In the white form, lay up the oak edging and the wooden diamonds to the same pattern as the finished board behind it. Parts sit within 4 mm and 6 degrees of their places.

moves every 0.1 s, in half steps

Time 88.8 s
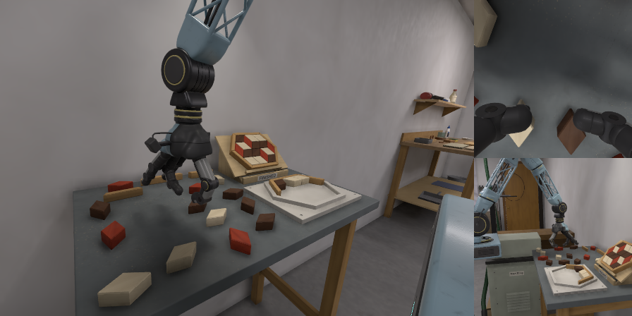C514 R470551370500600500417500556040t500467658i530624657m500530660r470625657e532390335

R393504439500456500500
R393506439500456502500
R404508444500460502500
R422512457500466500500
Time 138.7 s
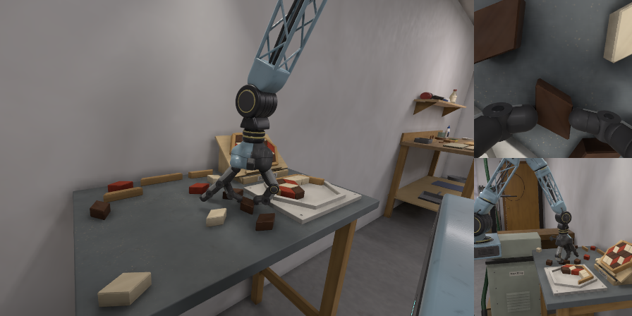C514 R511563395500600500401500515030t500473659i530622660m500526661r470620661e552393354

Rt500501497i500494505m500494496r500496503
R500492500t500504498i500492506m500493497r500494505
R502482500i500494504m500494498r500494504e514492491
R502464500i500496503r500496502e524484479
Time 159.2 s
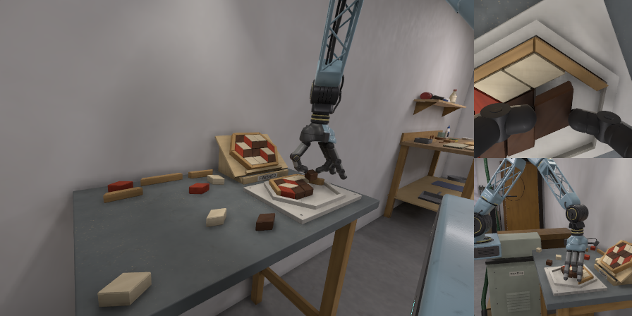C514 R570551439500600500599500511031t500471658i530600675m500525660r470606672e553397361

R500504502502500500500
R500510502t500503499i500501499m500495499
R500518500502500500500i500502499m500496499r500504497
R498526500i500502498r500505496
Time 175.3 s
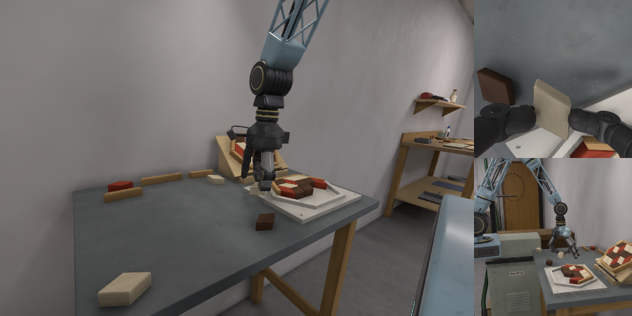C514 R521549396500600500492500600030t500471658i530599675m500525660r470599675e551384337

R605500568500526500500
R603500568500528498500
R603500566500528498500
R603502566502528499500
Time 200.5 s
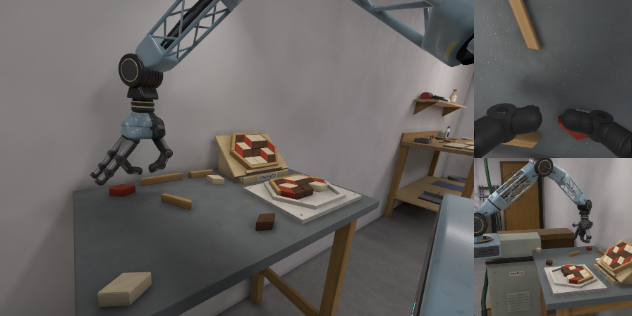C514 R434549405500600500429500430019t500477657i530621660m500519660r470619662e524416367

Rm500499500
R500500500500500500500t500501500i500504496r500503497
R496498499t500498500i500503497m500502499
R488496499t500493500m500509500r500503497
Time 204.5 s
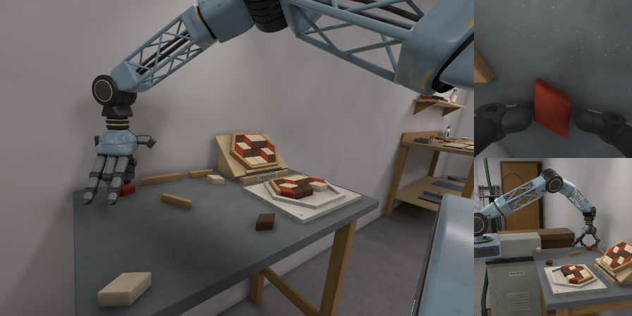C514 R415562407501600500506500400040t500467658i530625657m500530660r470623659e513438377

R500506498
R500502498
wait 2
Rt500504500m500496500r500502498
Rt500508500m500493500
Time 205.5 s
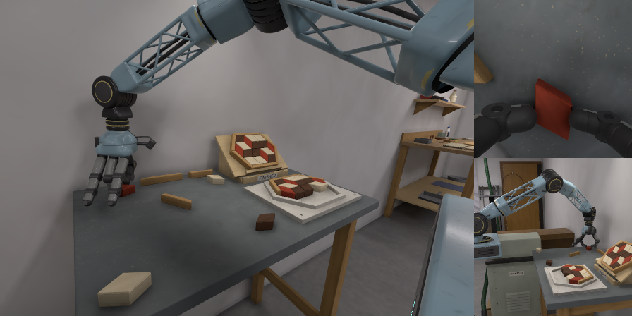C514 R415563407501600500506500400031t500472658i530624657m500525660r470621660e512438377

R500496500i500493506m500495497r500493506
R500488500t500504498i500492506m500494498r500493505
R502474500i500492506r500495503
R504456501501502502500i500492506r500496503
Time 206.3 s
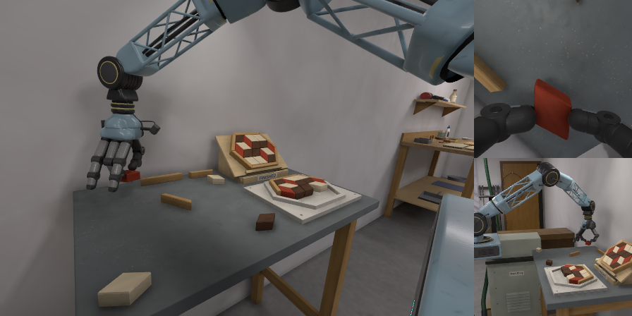C514 R421550407500600500484500401031t500471658i530605672m500525660r470605672e519427374

R572490499500560500500
R574498499500562500500
R574500499498562500500i500495502r500497501
R575500497498562500500r500497501
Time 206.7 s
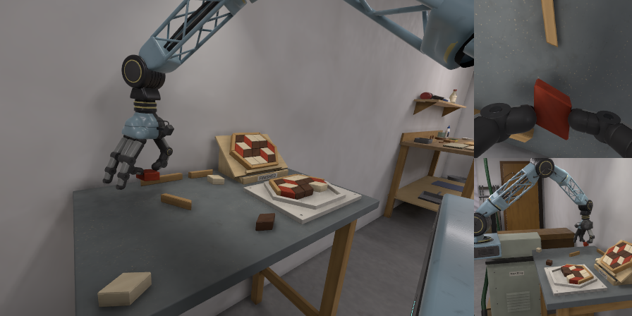C514 R435549407499600501446500416031t500471658i530599674m500525660r470601674e527416369

R575498497498562500500r500496502
R574498499498560500500r500496502
R574500501499560498500
R574500499500562498500
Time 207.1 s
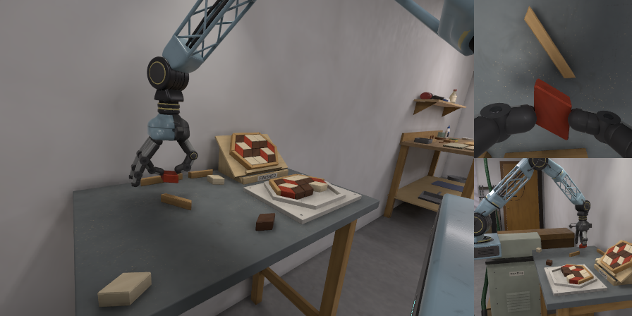C514 R453549407500600500411500455031t500471658i530595676m500525660r470596676e533407363

R575498497500562500500
R575498497500562500500
R576500502498562500500
R574500501498560500500
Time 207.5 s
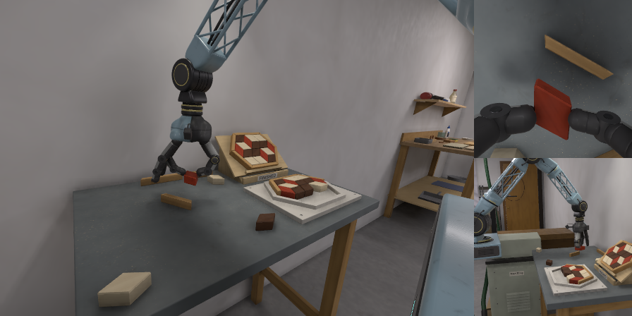C514 R467549407500600501400500496031t500471658i530595676m500525660r470595676e538400357

R576500502500560500500
R574500501500562500500
R573500503499562498500
R575500506499560498500
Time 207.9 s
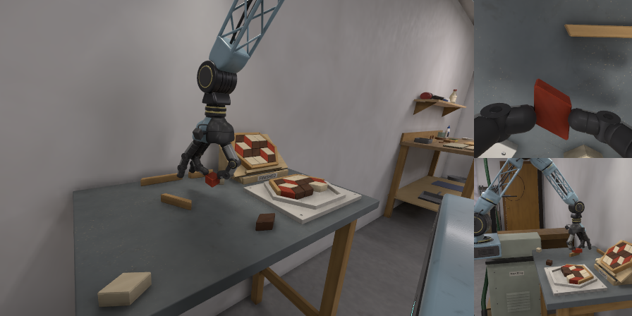C514 R486549407500600500412500547031t500471658i530595676m500525660r470595676e542395352

R575500504500560500500
R575498506500562500500
R574498508500562500500
R572500507500560500500
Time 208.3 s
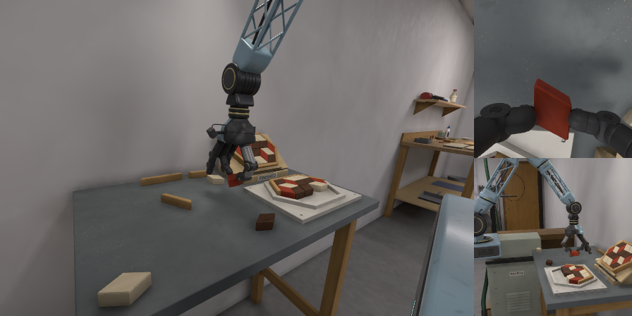C514 R502549409500600500443500582031t500471658i530595676m500525660r470595676e546391347

R574500508500560500500
R574500509500562500500
R573500511498562500500
R573500511499562498500
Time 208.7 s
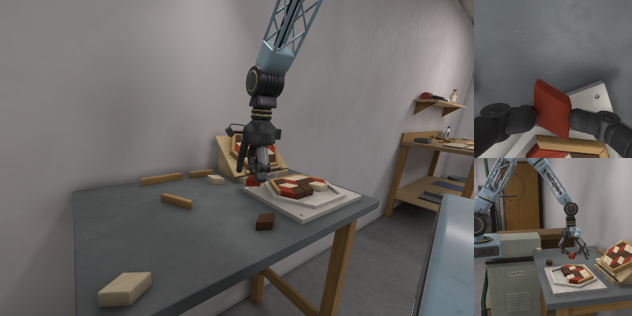C514 R518549410499600500487500599031t500471658i530595676m500525660r470595676e549389345

R573500513500562498500
R573500513500560500500
R573500513500560500500
R572500515500560500500
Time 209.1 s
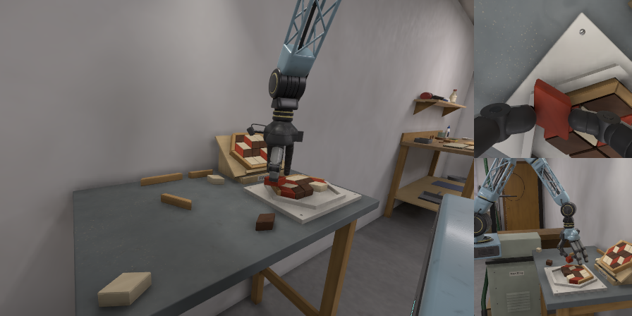C514 R534549413500600500534500594031t500471658i530595676m500525660r470595676e552388345

R570500515500562500500
R572500515500562498500
R574500516500560498500
R572502515500560500500
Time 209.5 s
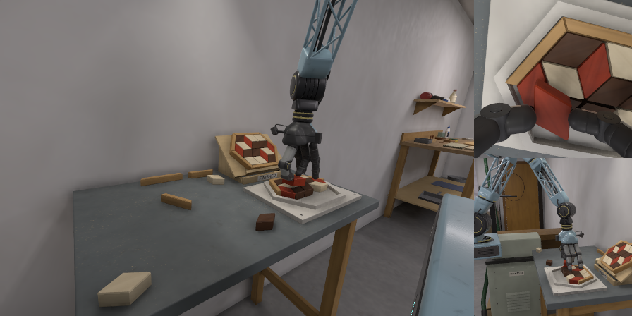C514 R550549417500600500573500569031t500471658i530595676m500525660r470595676e553388346

R573502513500562500500
R572504515500562500500
R565504513500556500500
R553506511500544498500
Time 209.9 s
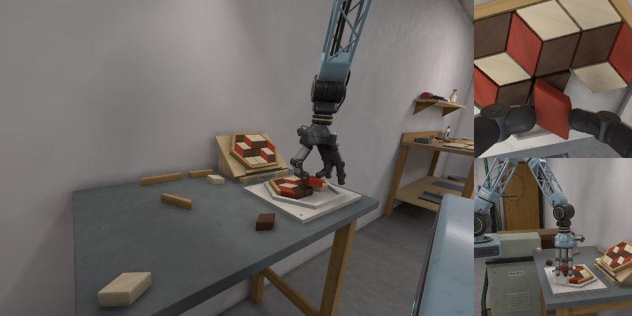C514 R565550420499600500596501529031t500471658i530595676m500525660r470595676e555389349

R537504507500532498500
R523502506500520498500
R514500503500510498500
R506500501
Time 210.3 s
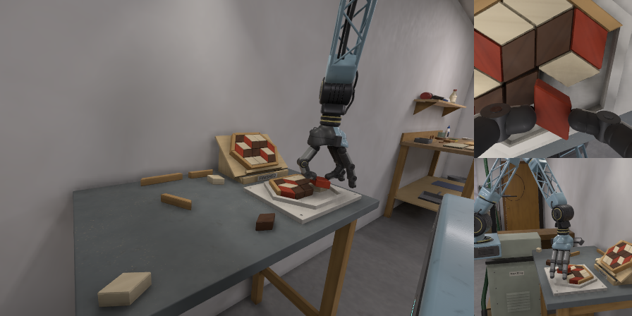C514 R571551421500600500599500512031t500471658i530595676m500525660r470595676e554390351

R500500500
hold
hold
R500504500500502500500m500495498
R500508502i500501499m500495499r500501499
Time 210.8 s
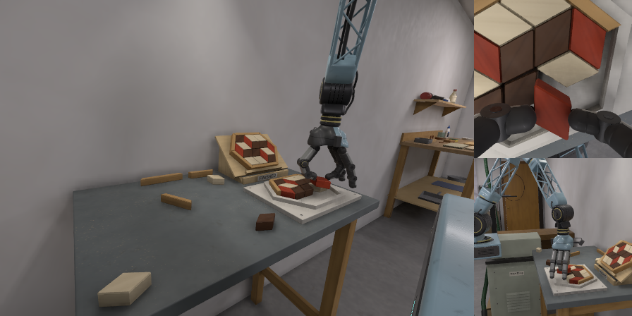C514 R572551421501600500599499511031t500471658i530595676m500525660r470595676e554391351

R498518501t500503499i500503499m500496499r500503498
R498524501i500505498r500505497
R500524502i500506497r500506497
R499520504i500505497r500506497
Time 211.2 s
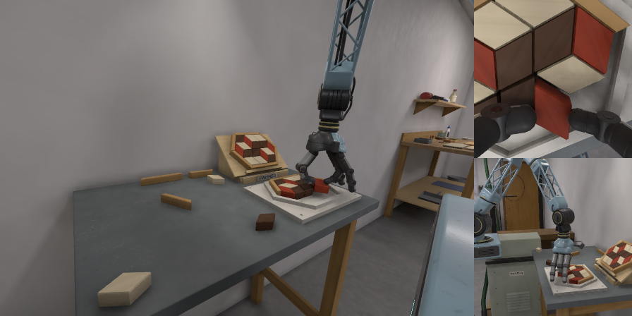C514 R571556422501600500599499511030t500472658i530599674m500525660r470599674e553393355

R497514505i500505497r500505498
R494506507i500504498r500504498
R495502505i500503498r500503498
R498500501
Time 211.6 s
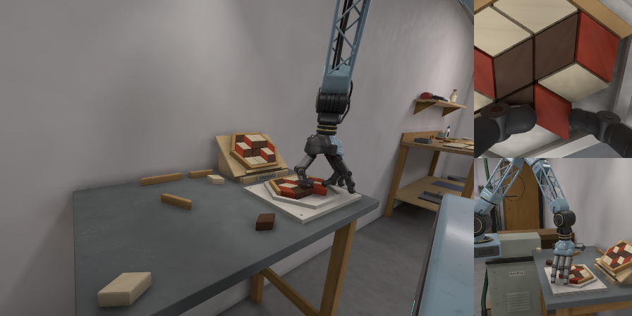C514 R570558423501600500599499511030t500472658i530605671m500525660r470605671e553394357

Ri500502499m500497499r500502499
Ri500502499
Rt500502499
Rt500501500i500499500m500499500r500499500
Rt500499500m500501500
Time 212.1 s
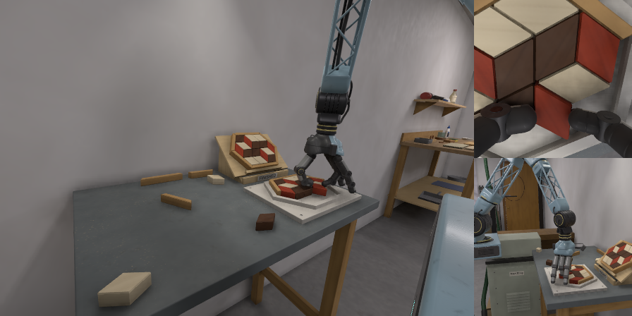C514 R570558423501600500599499511030t500472658i530606670m500526661r470607670e553394357

Rr500499500
Rt500498500
Rt500495500i500509495m500505500r500509494
Rt500496500i500514491r500512492
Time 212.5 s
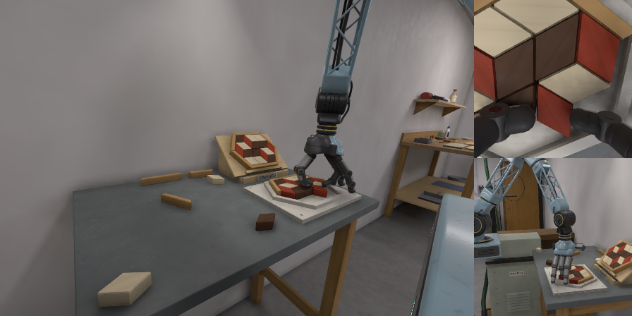C514 R570558423501600500599499511034t500470658i530607669m500527661r470607669e553394357

R500494500i500514490r500512492
R499486498i500510492m500501499r500509494
R492476490500502502500i500507495r500507495
R482470481500504502500r500505496
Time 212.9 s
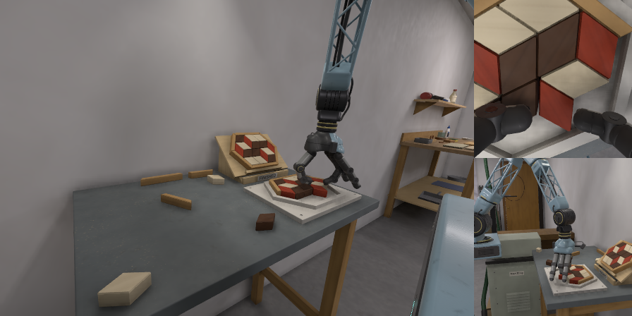C514 R569555422500600500599500510040t500467658i530623658m500530660r470621660e553393354

R464476463500508500500r500503497
R445486446500512500500
R430494430500514500500
R426498425500516500500
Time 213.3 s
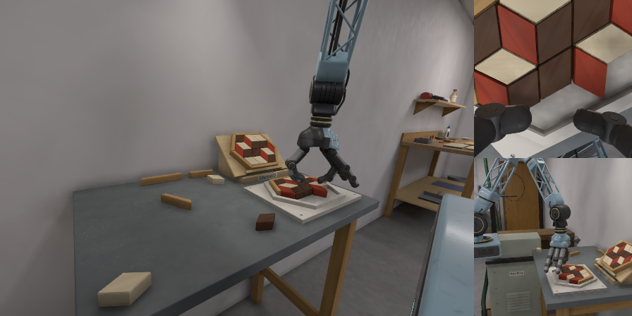C514 R559551411500600501600500502040t500467658i530624657m500530660r470624657e549388343

R424500422498518500500i500500499
R422502422498518500500
R424502422500518502500i500501499
R422502422500518502500
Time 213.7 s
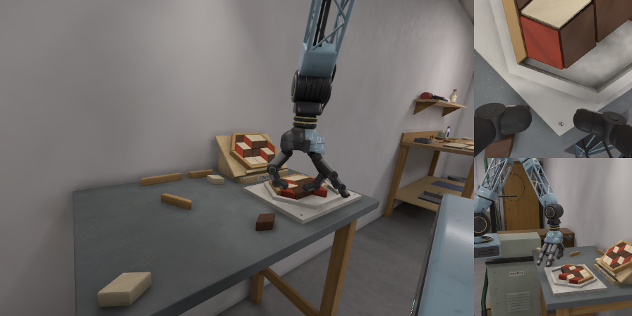C514 R542551394500600501599500488040t500467658i530624657m500530660r470624657e543384331

R424504422498516501500
R425508426498516500500
R439512438498514500500
R452512451500510502500e486500482
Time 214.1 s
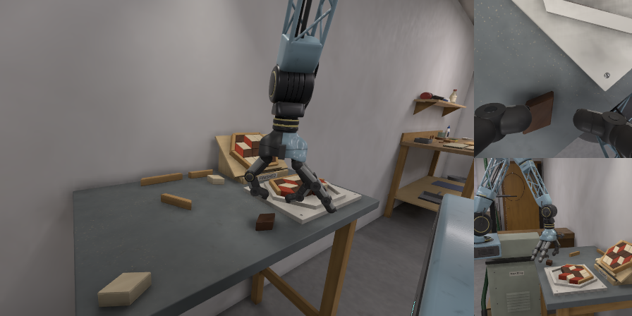C514 R526553378501600501597499476040t500467658i530625657m500530660r470624657e536384321

R469510468500508502500e496500493
R482506481e497502497
R492504492e498502500
hold
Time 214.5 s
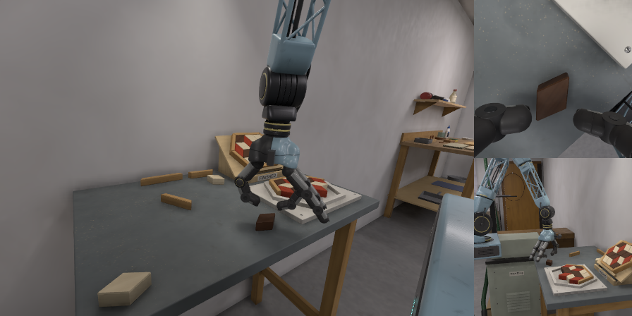C514 R522555373500600501596500472040t500467658i530625657m500530660r470624657e535384319

hold
hold
R500514502500502500500
R500526502
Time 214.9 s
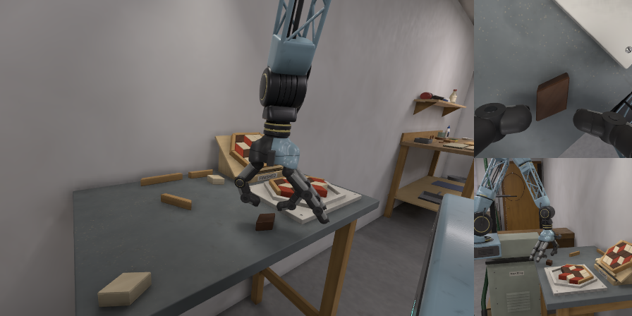C514 R522555374500600500596500472040t500467658i530625657m500530660r470624657e534384320

R500532502
R500530500
R502522500
R500512500
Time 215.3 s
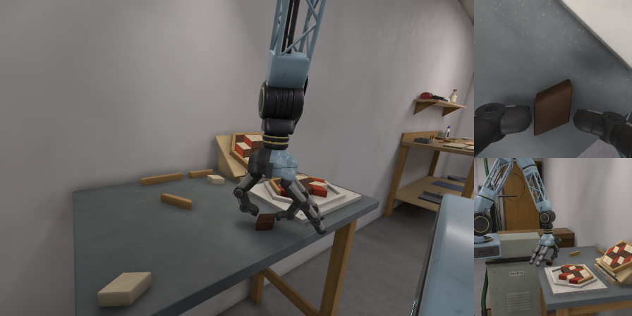C514 R522562374500600500596500471040t500467658i530625657m500530660r470624657e531387326

R500504500
hold
hold
Rt500504500m500497500
Rt500508500m500493500
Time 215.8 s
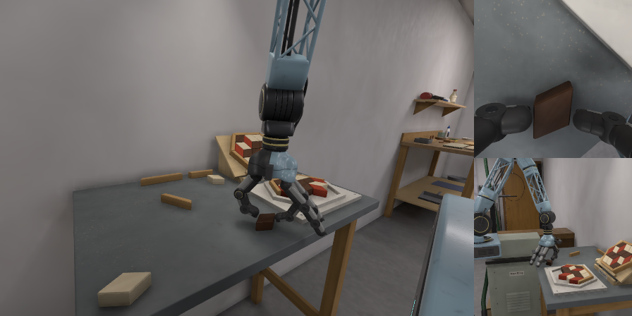C514 R522563374500600500596500471037t500469658i530625657m500529660r470624657e530388326

Rt500511500m500490500
Rt500500499m500499500
Rt500501499i500496504m500497498r500497503
Rt500502498i500493506m500494497r500493506
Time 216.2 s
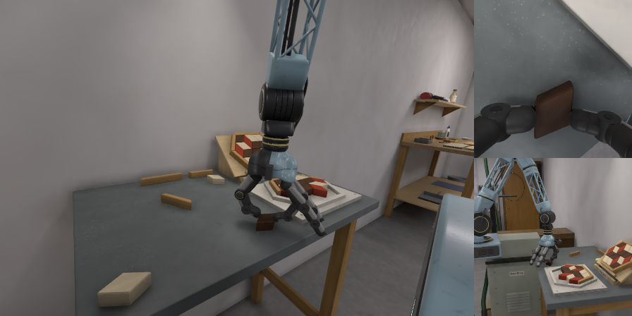C514 R522563374500600500596500471031t500472658i530623658m500526660r470623658e530388326

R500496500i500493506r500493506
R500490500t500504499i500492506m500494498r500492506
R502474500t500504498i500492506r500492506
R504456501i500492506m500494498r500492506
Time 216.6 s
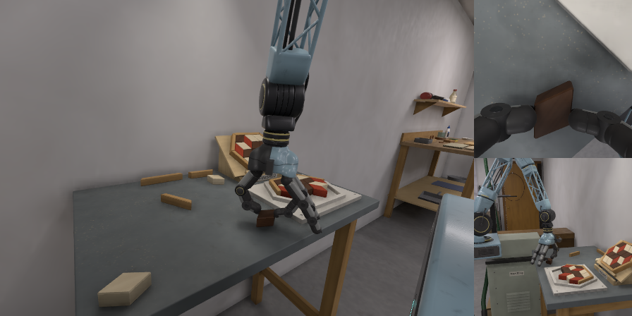C514 R522558374500600500596500471030t500472658i530613666m500525660r470613666e532386324

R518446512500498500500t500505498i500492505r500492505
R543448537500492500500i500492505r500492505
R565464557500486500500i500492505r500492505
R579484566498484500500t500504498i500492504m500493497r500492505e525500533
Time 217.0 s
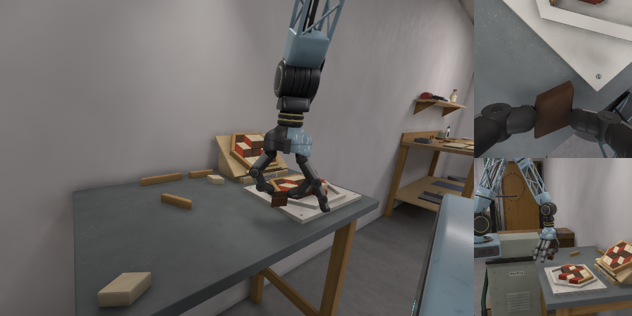C514 R532549383499600500598501479028t500473658i530604672m500524660r470604672e541382320

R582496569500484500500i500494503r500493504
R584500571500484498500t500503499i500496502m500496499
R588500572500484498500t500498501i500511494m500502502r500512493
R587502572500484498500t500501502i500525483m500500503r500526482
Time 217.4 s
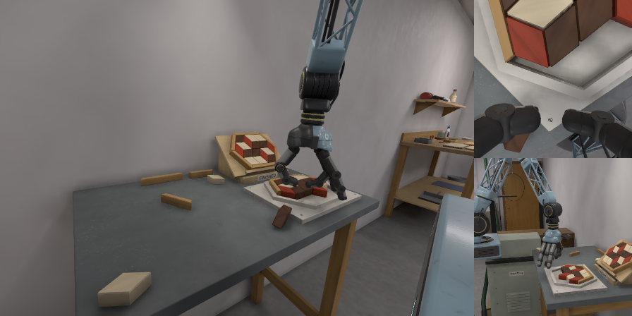C514 R548549396499600500599500490020t500476657i530602673m500519658r470601674e546384331

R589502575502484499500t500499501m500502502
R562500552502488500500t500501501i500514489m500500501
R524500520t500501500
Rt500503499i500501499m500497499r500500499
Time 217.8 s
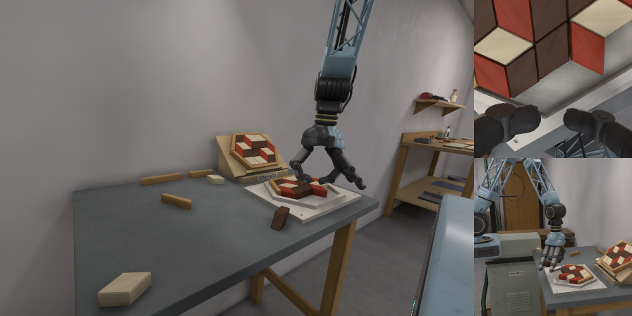C514 R561549407499600500600501498021t500476658i530624658m500520660r470624657e550386340

Rt500502500i500501499m500499500r500500499
R500500500t500501500m500499500r500501499
R500500500500500500500t500501499i500499500m500498499r500501500
R495500495t500498500i500499500m500501500
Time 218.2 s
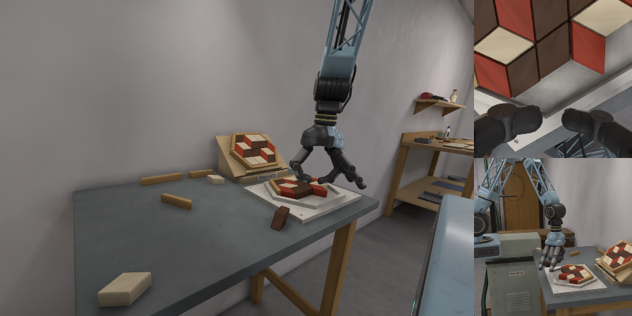C514 R561549407499600500600501498017t500478657i530623658m500518659r470625656e550386340

R488500489t500494500i500501500m500507500r500499501
R475502475500498500500t500490501m500512501
R463504464r500502498
R448504451500498500500
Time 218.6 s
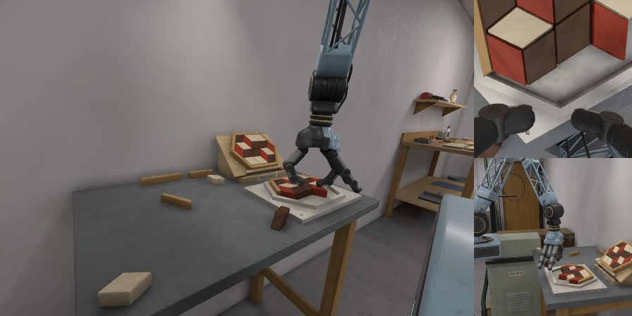C514 R556550402499600500600501499035t500470658i530625657m500528660r470623659e549385337

R435506437500496500500
R424510424
R418512423498496500500t500499500
R430516432498496500500
